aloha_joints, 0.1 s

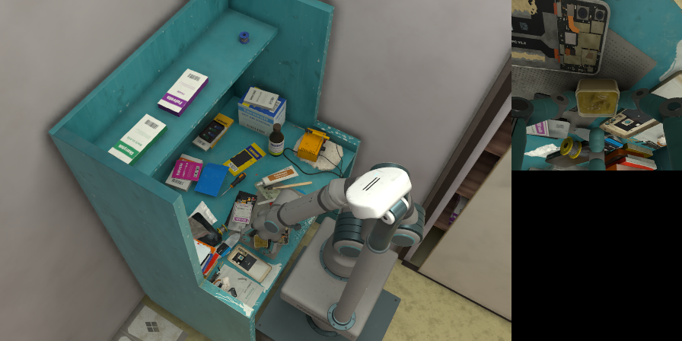R joints -17 -42 55 130 18 18 -93, 334 60 32, 28 19 -94, -10 98 17, 55, tips 0 -37 179, 33 20 179, -31 18 178. Camera -73 701 1677, 29 -46 -84, -85 -53 -1
[-0.304, -0.726, 0.967, 2.265, 0.318, 0.318, -1.627, 0.30, 0.000, -0.037, 0.179, 0.033, 0.020, 0.179, -0.031, 0.018, 0.178]

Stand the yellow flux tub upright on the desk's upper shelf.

[-0.305, -0.726, 0.967, 2.265, 0.318, 0.318, -1.627, 0.20, 0.000, -0.031, 0.177, 0.026, 0.014, 0.176, -0.027, 0.015, 0.176]
